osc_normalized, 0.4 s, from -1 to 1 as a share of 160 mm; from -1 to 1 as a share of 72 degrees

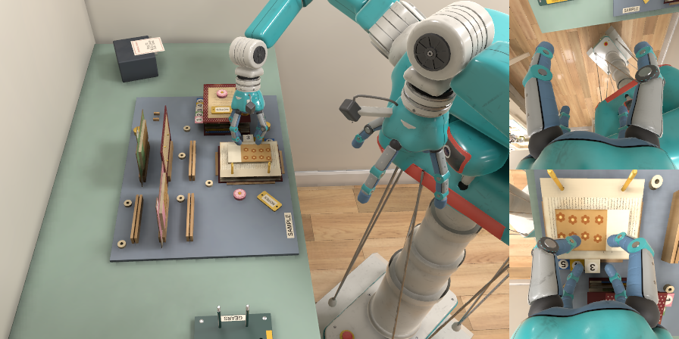R 244 -477 57, 24 30 -92, 17 -95 -27, 54, tips 0 -34 123, 33 0 123, 0 34 123, -34 0 123. L 352 -35 396, 0 0 -100, 0 -100 0, 126, tips 0 73 123, 73 0 123, 0 -73 123, -73 0 123. Base. Camera 802 144 883, -45 -48 -75, -75 66 3

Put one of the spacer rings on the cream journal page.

[0.010, 0.001, 0.061, -0.011, -0.002, 0.021, 0.30, 0.000, 0.051, 0.001, -0.051, 0.000, 0.000, 0.000, -0.053, 0.002, 0.054, 0.000, 0.001, 0.000, 0.000, 0.000, 0.000, 0.000, 0.000, -1.00, 0.000, 0.000, 0.000, 0.000, 0.000, 0.000, 0.000, 0.000, 0.000, 0.000, 0.000, 0.000, 0.000, 0.000, 0.000]
